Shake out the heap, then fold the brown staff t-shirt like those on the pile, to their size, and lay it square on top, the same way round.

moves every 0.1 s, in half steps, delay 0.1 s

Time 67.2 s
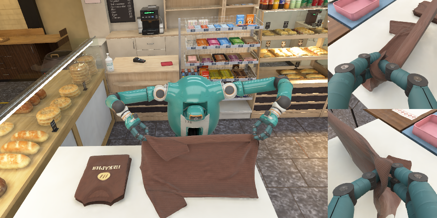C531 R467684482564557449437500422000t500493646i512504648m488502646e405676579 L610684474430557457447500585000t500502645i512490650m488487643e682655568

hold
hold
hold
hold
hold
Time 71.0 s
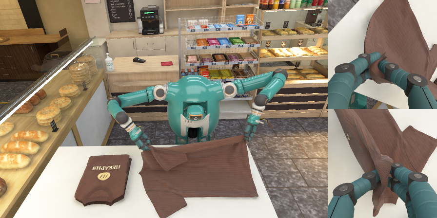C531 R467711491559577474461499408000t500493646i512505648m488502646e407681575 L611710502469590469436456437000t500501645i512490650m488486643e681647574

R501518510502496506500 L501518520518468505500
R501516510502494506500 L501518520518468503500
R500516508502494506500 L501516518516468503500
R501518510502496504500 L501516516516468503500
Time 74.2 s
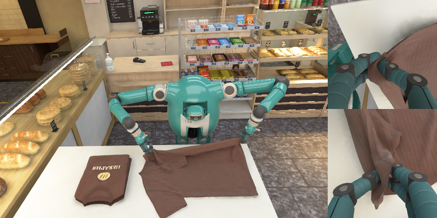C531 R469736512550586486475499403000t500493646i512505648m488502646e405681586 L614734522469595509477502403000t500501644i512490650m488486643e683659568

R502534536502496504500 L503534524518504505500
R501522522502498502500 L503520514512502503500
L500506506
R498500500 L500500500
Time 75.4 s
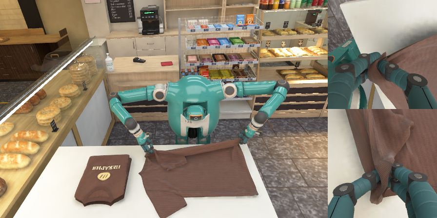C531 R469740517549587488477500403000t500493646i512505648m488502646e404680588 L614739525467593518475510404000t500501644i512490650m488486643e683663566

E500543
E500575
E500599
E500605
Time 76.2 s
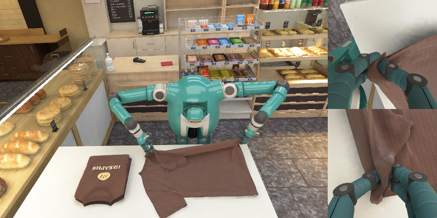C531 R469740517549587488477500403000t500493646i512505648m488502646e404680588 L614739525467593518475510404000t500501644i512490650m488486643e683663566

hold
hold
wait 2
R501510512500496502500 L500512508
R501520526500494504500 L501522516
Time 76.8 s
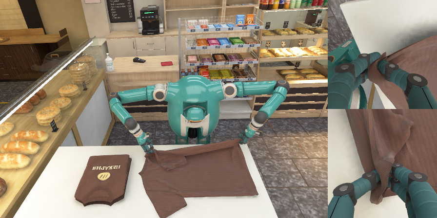C531 R469741517549587488477500403000t500493646i512505648m488502646e404680589 L614739525467593518475510404000t500501644i512490650m488486643e683663567

R502526532500492504500 L501526522
R502524530500492502500 L501526522
R502524530500492502500 L503528520
R502524530500492504500 L503526516
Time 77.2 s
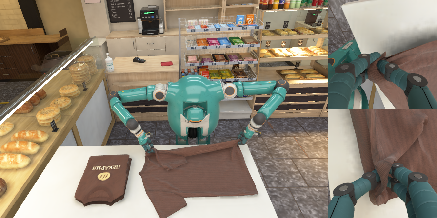C531 R469746524547588491482500402000t500493646i512505648m488502646e404679592 L614745530467593518475510404000t500501644i512490650m488486643e683663568

R502524528500492504500 L501526510
R501524526500494502500 L500528504
R501524526500494500500 L500528498
R499520522500492500500 L500526498
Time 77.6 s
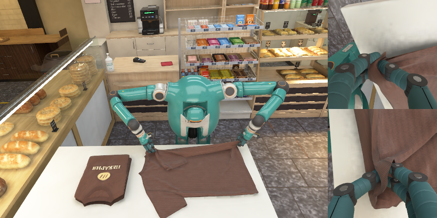C531 R470751530546588494488499401000t500493646i512505648m488502646e404679594 L614751531467593518475510404000t500501644i512490650m488486643e684667567

R499512514 L500516498
hold
hold
hold
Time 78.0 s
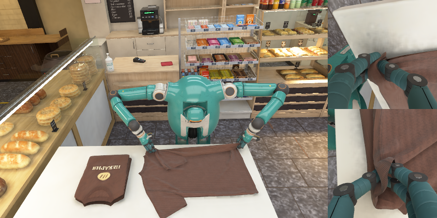C531 R470753532546588495491499400000t500493646i512505648m488502646e404679595 L614754531467593518475510404000t500501644i512490650m488486643e684669567

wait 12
Rt500528482
Rt500519488i500485491m500488493 Lt500484489i500523488m500506498
Rt500497497i500505497m500508499 Lt500506498i500503494m500496501
Rt500480500i500519499m500523501 Lt500523501i500488497m500490503
Rt500477501i500522500m500526501 Lt500526501i500484497m500488503
Rt500480501i500520501m500520501 Lt500523501i500484499
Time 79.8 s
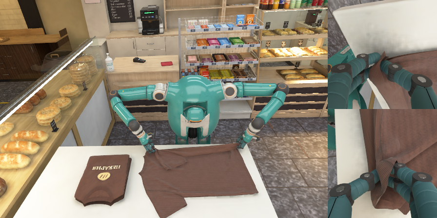C531 R470753532546588495491499400015t500483645i512514646m488515646e404679595 L614754531467593518475510404014t500514645i512485646m488480645e684669567

Rt500492500i500510500m500509500 Lt500509501i500492500m500496501
Lt500501500
Lt500498500i500500501
Rt500501500
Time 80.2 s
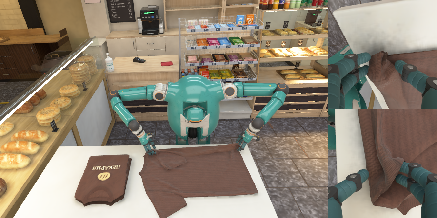C531 R470753532546588495491499400041t500471645i512528646m488528647e404679595 L614754531467593518475510404035t500527645i512474647m488474647e684669567

Li500501500
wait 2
R490488499t500497500i500502500m500502500 L510486499t500502500i500498500m500498500
R480476497e500456500 L518472499
R474472500t500498500e500446502 L522466497
R474472500e506450508 L520466497
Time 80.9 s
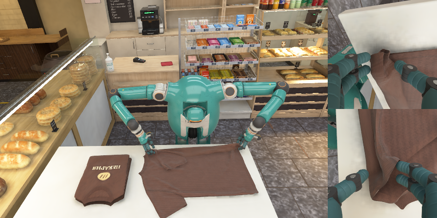C531 R467750532546589495491499400044t500469645i512530646m488530647e404671595 L617750531467593518475510404038t500528645i512473647m488473647e684663569

R474472500 L522466497
R478472497t500496500i500505500m500505500 L518468497500502500500t500504500i500496500m500496500
R485466489500506498500t500492500i500508500m500508500 L509466487494514500500t500510500i500489500m500490500
R493466482500510498500 L497472482488524503500i500490500
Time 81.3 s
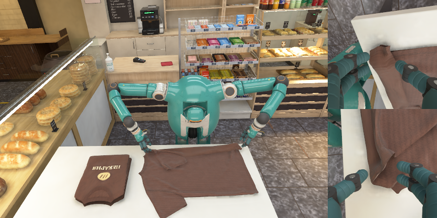C531 R462744531546588495490499400049t500467645i512532646m488532647e405663597 L621742530467593518474509404043t500531645i512471647m488470647e683656572

R497466480500512498500t500496500 L491476480486530505500
R499466478498512496500 L489474479486530505500t500503500
R499466478500512496500 L489474479486530505500
R499466478500512498500 L491474478486530505500m500499500
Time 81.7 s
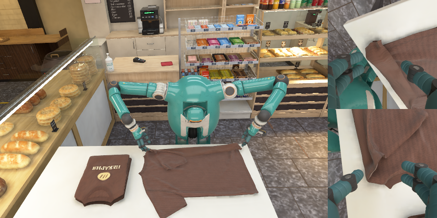C531 R461736527548587490481499402059t500461645i512538646m488538647e405663598 L619737525468593515453498412059t500539645i512462647m488463647e683656571

R499466480500512498500 L491474478486530505500
R499466480498512496500 L491474478486530505500
R499466478498512496500 L491474478486530503500
R499466478500512498500 L491476480486530503500
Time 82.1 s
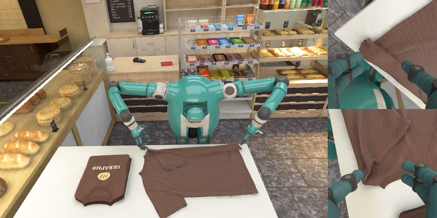C531 R461729522548586485472499404060t500461645i512538646m488538647e405663598 L617731521468594512434487426060t500539645i512462647m488462647e683658569

R499466478500512498500 L491474478484530505500
R499464478500512496500 L491474478484530505500
R499466480500512496500 L491474480486530505500
R499468480498510498500 L491476480488528505500
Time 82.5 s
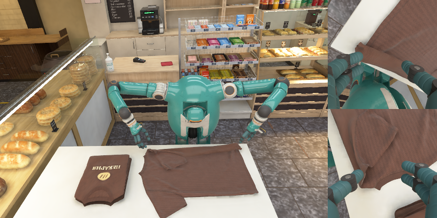C531 R461721517549585481464500407060t500461645i512538646m488538647e405662597 L615725516467594509420478444060t500539645i512462647m488462647e682659567

R499480488498506498500 L493486488492518502500
hold
hold
L500500500
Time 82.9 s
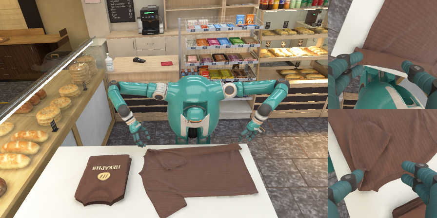C531 R461718515549585478460499408060t500461645i512538646m488538647e405662597 L614723514467594508415474455060t500539645i512462647m488462647e682660566

hold
hold
R503498476500508500500 L502512508504486496500t500492500i500505500m500505500
R503496452500514500500 L505524518510472491500t500490500
R505496442500516500500e533404446 L505530522511466489500t500495500i500505500m500505500
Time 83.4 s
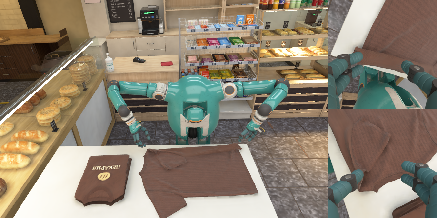C531 R461718512548584476457500410060t500461645i512538646m488538647e407654593 L614724515468595508418477448054t500535645i512464647m488464647e682660566

R505496440498518498500e539412446 L505530522511468489500t500496500i500505500m500505500
R505498442498518498500e537430446 L505530520511468489500i500505500m500505500
R505496444498518498500 L505528520509466489500t500497500i500502500m500502500
R505496444498518498500 L505530522509466489500t500489497i500508498m500508498
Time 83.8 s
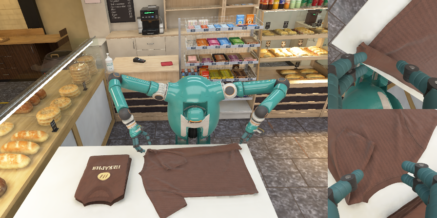C531 R462717499545584470445500416060t500461645i512538646m488538647e416638581 L616731520474596509432488428043t500530645i512470647m488470647e683660567

R505496444498518498500 L505532522511468489500t500497499i500503499m500504499
R505496444498518498500e518492459 L503530520511468489500t500502501i500501500m500501500
R505496444498516498500 L505530520511468489500m500498501
R503496444498516498500 L505530522511468489500
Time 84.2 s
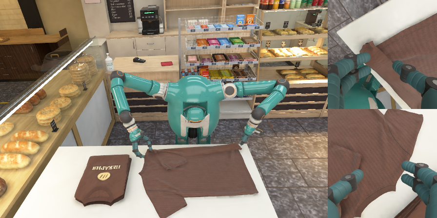C531 R463717486542583464435500424060t500461645i512538646m488538647e421635571 L617738524480597511452500413036t500527645i512473646m488474646e683662566

R505492442496518498500 L505526520509468489500
R507498444498518500500 L505530520509468489500
R507498444498518500500e510520465 L505530520511466489500
R505496444498518498500 L505530522511466489500e498516492
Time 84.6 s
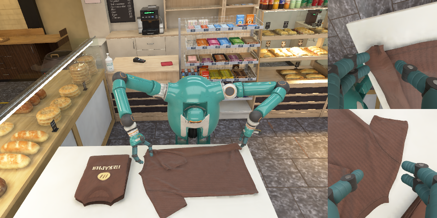C531 R465716474537583458426499433060t500461645i512538646m488538647e426634562 L618744529484598515475510404039t500529646i512473646m488473647e683666565

R499496448498518498500 L505528520509470489500e502512498
R502504470 L503520514508482494500e502512496
R503496488 L502504502502494498500
hold
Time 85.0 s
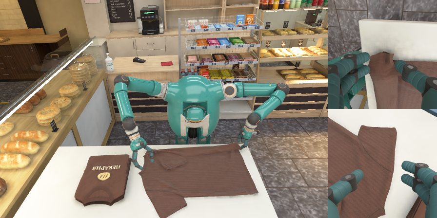C531 R465715465534582454420500440060t500461645i512538646m488538647e429635558 L619749532487597518493518402039t500529646i512473646m488473647e683668564

hold
hold
hold
hold
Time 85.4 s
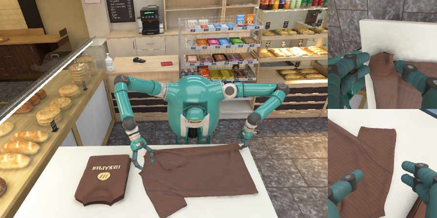C531 R465715465534582453420499440060t500461645i512538646m488538647e429635558 L619749532487598518493517402039t500529646i512473646m488473647e683668564

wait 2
L494516498t500498500m500501500
L490532497t500491498i500505499m500506499
R500502500 L492532496t500496500i500503500m500503500
L498522498t500493498i500505499m500506499
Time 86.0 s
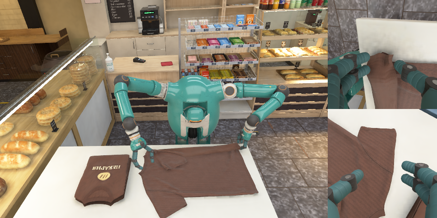C531 R465715465534582454420499440060t500461645i512538646m488538647e429635558 L617753532487597518493518402032t500524645i512475646m488475646e683673562

L500516500t500485495i500512497m500512497
L500514500t500502501i500501501m500500501
Lt500507502m500496501
R500500500 Li500495502
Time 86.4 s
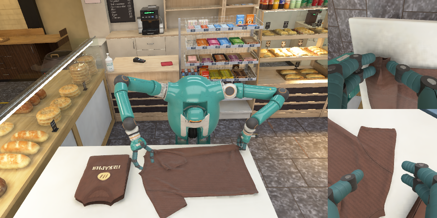C531 R465715465534582453420499440060t500461645i512538646m488538647e429635558 L617756531487598518493517402020t500518644i512480645m488481646e683675562

L500502500
Lt500505501m500499500
Lt500505502
Lt500500502i500504500m500504500
Lt500498501i500505500m500505500
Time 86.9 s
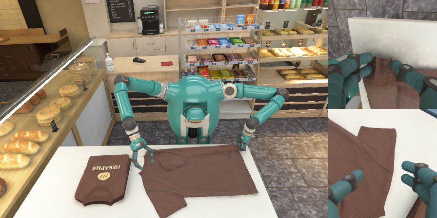C531 R465715465534582453420499440060t500461645i512538646m488538647e429635558 L617756531487598518493517402026t500521645i512478647m488477646e683675562

Lt500497501i500505500
Lt500496500i500505500m500505500
Lt500496500i500505500m500505500
Lt500496500i500505500m500505500
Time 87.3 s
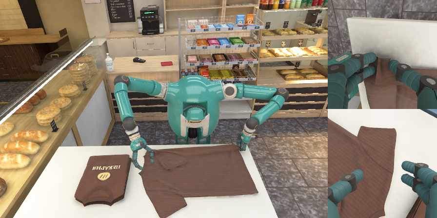C531 R465716465534582454420499440060t500461645i512538646m488538647e429635558 L617756531487598518493517402016t500517645i512484647m488483647e683675562

Lt500496501i500505500m500505500
Li500505500m500505500
Lt500496501i500505500m500505500
Lt500495500i500505500m500505500
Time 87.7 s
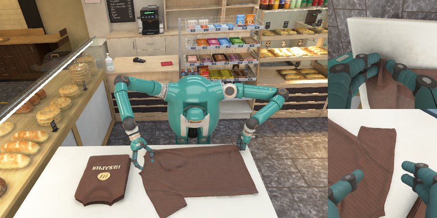C531 R465715465534582453420499440060t500461645i512538646m488538647e429635558 L617756531487598518493517402006t500512646i512490647m488488647e683675562

Lt500495500i500506500m500506500
Lt500495500i500506500m500506500
Lt500494500i500507499m500507499
Lt500499499i500508498m500508498
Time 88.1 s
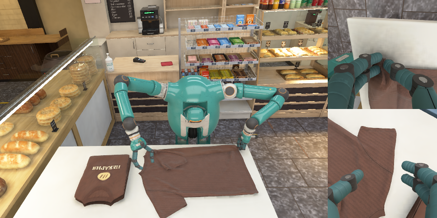C531 R465715465534582453420499440060t500461645i512538646m488538647e429635558 L617756531487598518493517402001t500510647i512492648m488491648e683675562

Lt500497498i500504498m500505498
Lt500486493i500512494m500512494
Lt500476487i500519490m500519490
Lt500469481i500525486m500525486
Lt500470482m500524487
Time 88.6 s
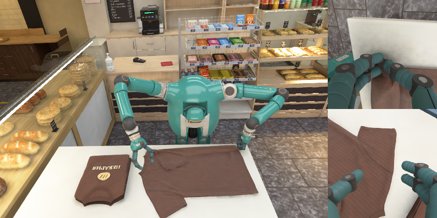C531 R465715465534582453420499440060t500461645i512538646m488538647e429635558 L617756531487598518493517402000t500508645i512494647m488493647e683675562

hold
Lt500474485i500523488m500522489
Lt500479489i500518491m500518492
Lt500485493i500513494m500513494
hold
Lt500483492i500515493m500515494
Lt500480490i500518492m500517492
L502498500t500481490i500517492m500516492
L504484494t500479488i500519490m500518491
L503470486t500480489i500518491m500517492
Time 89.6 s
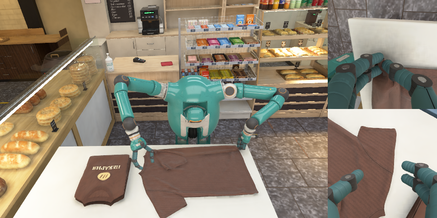C531 R465715465534582453420499440060t500461645i512538646m488538647e429635558 L618755531487598518493517402000t500508646i512494648m488493647e683674562

L502472474t500485493i500513494m500513494
L500482464
L500488460
L498490462
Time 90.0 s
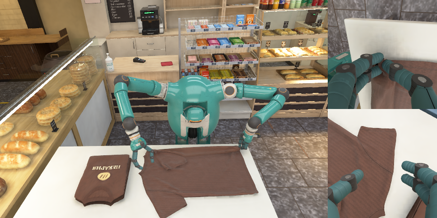C531 R465715465534582453420499440060t500461645i512538646m488538647e429635558 L618750524487598518493517402000t500508646i512494648m488493647e682675559

L499494478
hold
hold
L500500500
hold
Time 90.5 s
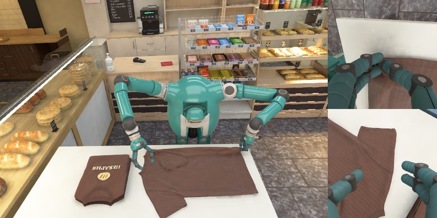C531 R465715465534582453420499440060t500461645i512538646m488538647e429635558 L618750521487598518493517402000t500508646i512494648m488493647e681676558

hold
L501502482
L502506466
L502508460
L502508460
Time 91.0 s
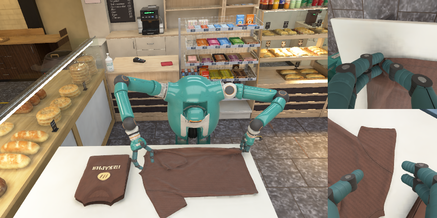C531 R465715465534582453420499440060t500461645i512538646m488538647e429635558 L618750517487598518492517402000t500508646i512494648m488493647e680679554

L500516464
L498522472
L499516484
L500506494
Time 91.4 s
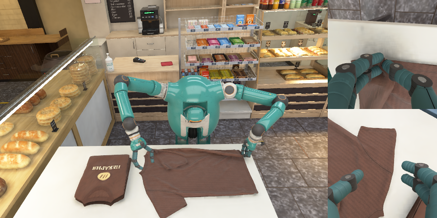C531 R465715465534582453420499440060t500461645i512538646m488538647e429635558 L618754509487597518492518402000t500508646i512494648m488493647e678684551

hold
hold
hold
hold
L500480500
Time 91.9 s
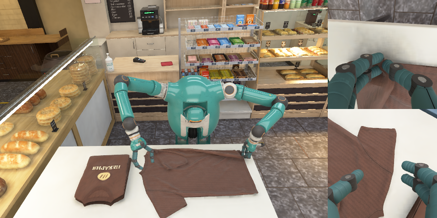C531 R465715465534582453420499440060t500461645i512538646m488538647e429635558 L618754509487598518492517402000t500508646i512494648m488493647e678684551

L498460498
L498452498
L498454498
L500454498
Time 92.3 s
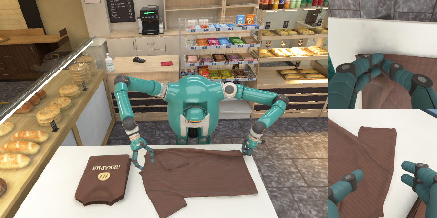C531 R465715465534582453420499440060t500461645i512538646m488538647e429635558 L617745509487598518492517402000t500508646i512494648m488493647e678679551

L498456498
L498472500
L500490500
hold
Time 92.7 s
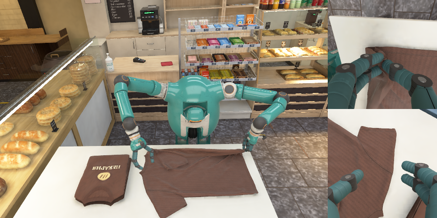C531 R465715465534582453420499440060t500461645i512538646m488538647e429635558 L617739509488598518492517402000t500508646i512494648m488493647e678677551

hold
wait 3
L498514508
L499526518
L499530522
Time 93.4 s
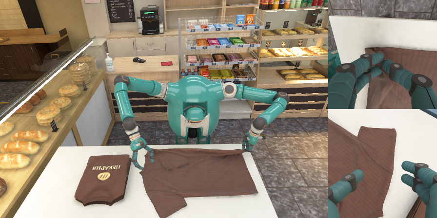C531 R465715465534582453420499440060t500461645i512538646m488538647e429635558 L617742511487598518492517402000t500508646i512494648m488493647e679677551

L499530522
L497530522
L497530520
L499528512
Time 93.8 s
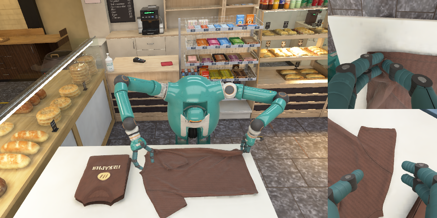C531 R465715465534582453420499440060t500461645i512538646m488538647e429635558 L617748515487598518492517402000t500508646i512494648m488493647e680679554

L500526504
L500524500
L500522500
L500514500
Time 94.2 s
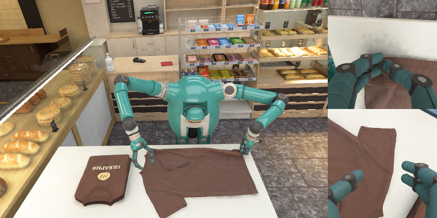C531 R465715465534582453420499440060t500461645i512538646m488538647e429635558 L617753516487598518492517402000t500508646i512494648m488493647e679682554

hold
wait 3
L500500498t500486493m500512494
L500500496t500493496i500506496m500506496
L500500496t500506499i500493499m500493499
